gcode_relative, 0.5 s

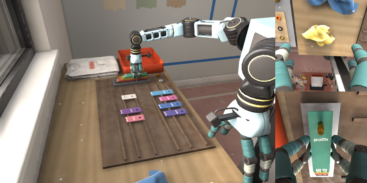R 450 -555 865, 0 1 -100, 4 100 1, 40, tips 19 -28 130, 19 27 131, -19 27 131, -19 -28 131. L 418 259 1071, 0 0 -100, 0 -100 0, 112, tips 19 66 131, 19 -66 131, -19 -66 131, -19 66 131. Base. Camera 704 509 1434, -20 -82 -54, -97 25 -1

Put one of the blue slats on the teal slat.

T1 G91 G1 X-0.6 Y1.8 Z31.7 A0.0 B0.0 C0.0 S42.9
T1 M100 (index) 0.0 1.4 0.0
T1 M100 (middle) 0.0 1.4 0.0
